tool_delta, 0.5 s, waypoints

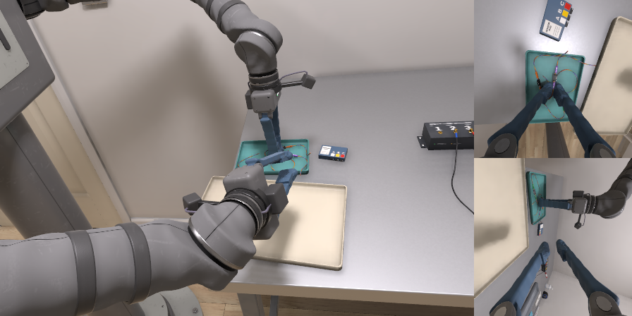R 20 408 479, 40 31 87, -17 -90 40, 16. L 11 524 679, 4 99 -16, -23 -14 -96, 3. Camera 548, -10 61 78, 99 15 0

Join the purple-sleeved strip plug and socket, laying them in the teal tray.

R500500500500500500500 L500500501500500500515
